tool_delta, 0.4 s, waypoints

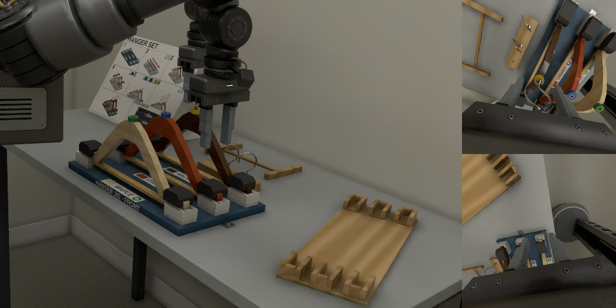R 0 316 1069, 0 100 0, -73 0 -68, 40. L -53 316 1422, 0 100 0, -56 0 -83, 60. Base. Camera 1359, 3 30 95, 100 -9 0

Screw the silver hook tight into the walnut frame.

R500500500 L499500500500500389500 B500500500
